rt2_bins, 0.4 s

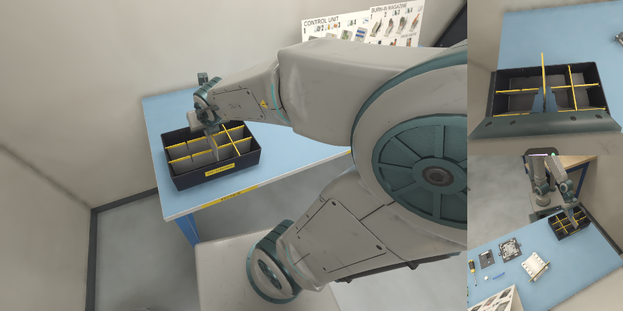R 458 125 145, 56 10 -82, 18 -98 0, 2. Camera -3 134 563, 61 -13 -78, -21 -98 0

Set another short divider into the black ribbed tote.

0 128 128 117 129 121 128 254
